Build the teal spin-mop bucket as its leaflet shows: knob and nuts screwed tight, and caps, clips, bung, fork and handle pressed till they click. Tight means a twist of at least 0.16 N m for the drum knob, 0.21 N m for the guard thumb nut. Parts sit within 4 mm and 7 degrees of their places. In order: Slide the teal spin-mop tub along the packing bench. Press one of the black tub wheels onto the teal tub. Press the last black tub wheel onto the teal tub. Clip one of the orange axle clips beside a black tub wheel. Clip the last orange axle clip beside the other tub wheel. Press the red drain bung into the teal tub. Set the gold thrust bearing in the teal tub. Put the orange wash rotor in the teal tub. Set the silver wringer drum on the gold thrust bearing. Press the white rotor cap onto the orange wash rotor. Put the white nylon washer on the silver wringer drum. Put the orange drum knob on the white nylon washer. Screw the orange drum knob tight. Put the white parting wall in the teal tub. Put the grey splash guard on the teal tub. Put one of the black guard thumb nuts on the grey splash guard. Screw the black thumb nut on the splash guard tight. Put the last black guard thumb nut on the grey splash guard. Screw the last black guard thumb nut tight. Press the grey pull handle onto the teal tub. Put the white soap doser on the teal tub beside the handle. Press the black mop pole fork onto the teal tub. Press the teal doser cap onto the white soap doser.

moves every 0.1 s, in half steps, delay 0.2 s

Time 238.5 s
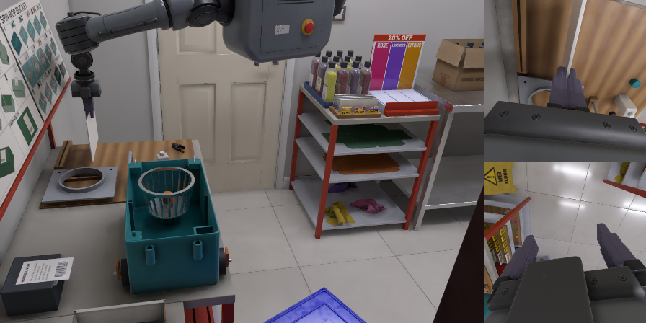C529 R534639739500600500585500553094e596541712 L368658609500600501598500520003e393570544

R500454500e501460499 L500454500e500458500
R500460500e500462500 L500458500e500460500
R500462500e500460500 L500460500e500460500
R500460500e500460500 L499460501e500460500
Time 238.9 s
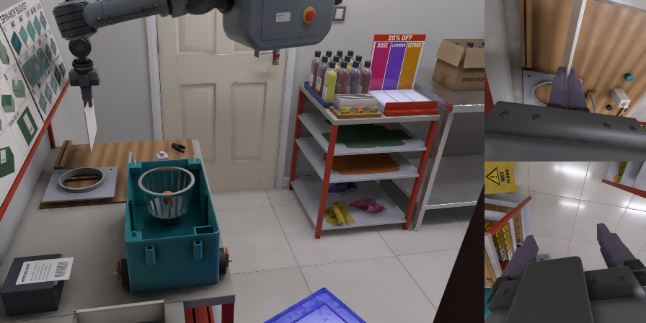C529 R534629739500600500585500553094e596532712 L368648609500600501598500520003e392560544

R500458500e500460500 L500460500e500460500
R500462500e500460500 L500462500e500460500
R500462500e499460501 L500460500e500460500
R500458500e500458500 L500456500e500458500
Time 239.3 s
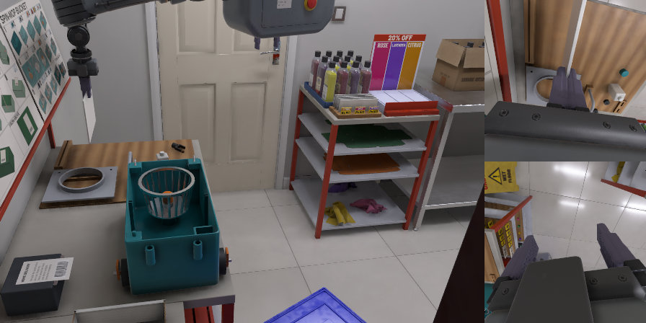C529 R534619739500600500585500553094e596523712 L368639609500600501598500520003e392551544

R499462501e499460501 L500462500e500460500
R500474500e496466501 L500474500e500466503
L500488500
R500498500
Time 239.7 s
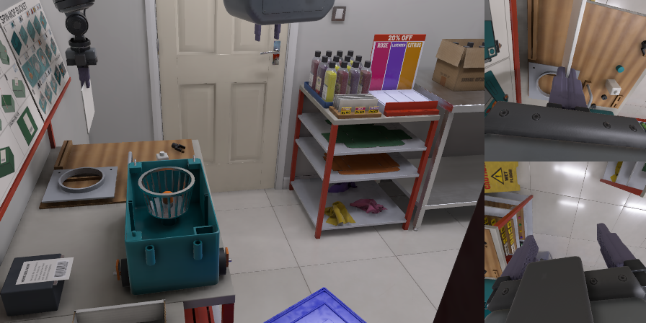C529 R534611739500600500585500553094e596513712 L368630609500600501598500520003e393542544

hold
hold
hold
hold
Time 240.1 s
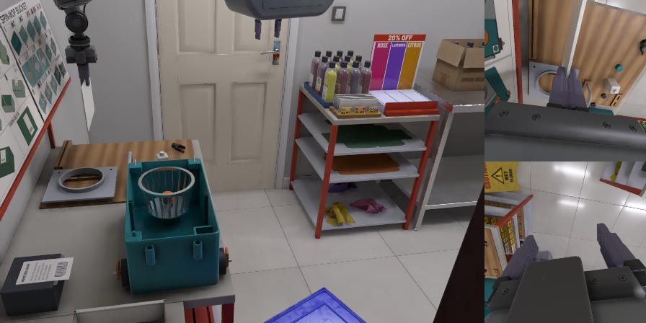C529 R534609739500600500585500553094e596511712 L368629609500600501598500520003e393540544

B502496506
B505489518
B509481532
B513473545
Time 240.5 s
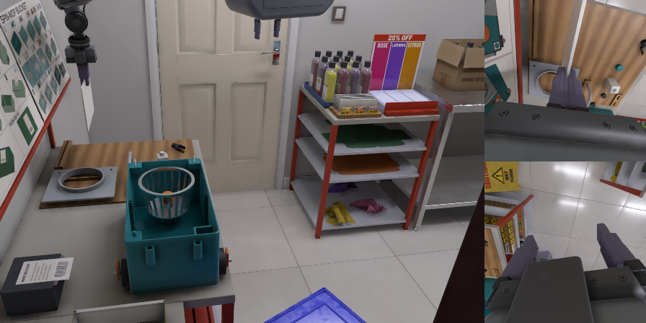C529 R532609740500600500584500554094e595511713 L368629608500600501598500522003e393540544

B517467556
B519462565
B521460570
B522459571
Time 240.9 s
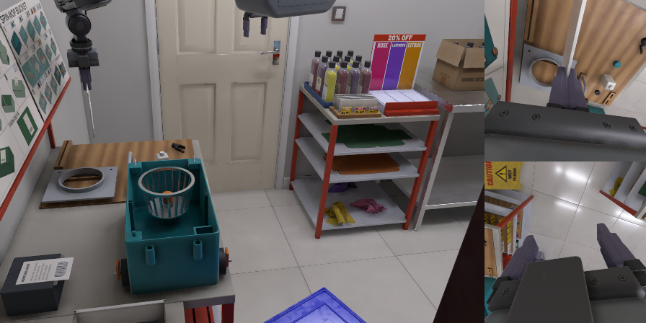C529 R517609751500600500575500566094e585511732 L375629596500600501593500536003e407540537

B521460569
B519463564
B517467557
L499498499 B514473547
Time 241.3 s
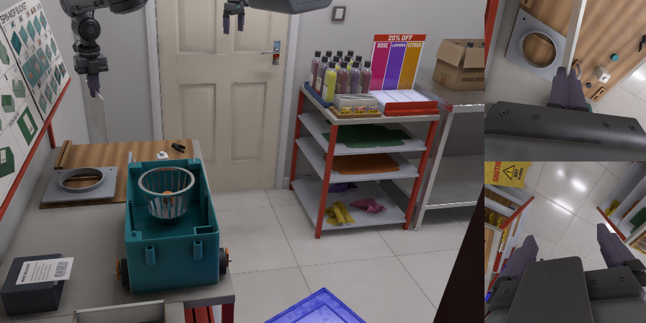C529 R492609762500600500559500581094e562511758 L386629580500600501583500555003e431540529

B510480535
B506488520
hold
hold
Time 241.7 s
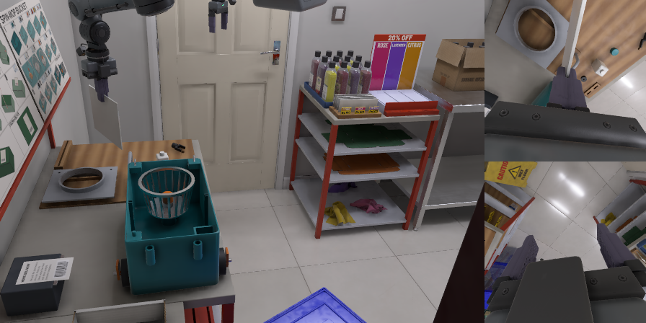C529 R475609766500600500548500588094e543511773 L395629572500600501575500566003e448540527

hold
hold
hold
hold
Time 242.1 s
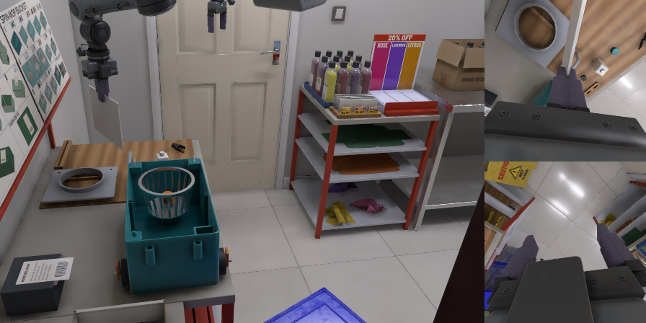C529 R475609766500600500548500588094e542511774 L395629572500600500575500566003e449540527

L517494480500492500500
L535486455500484500500
L552482432500476500500
L558480424500472500500
L561478421500472500500
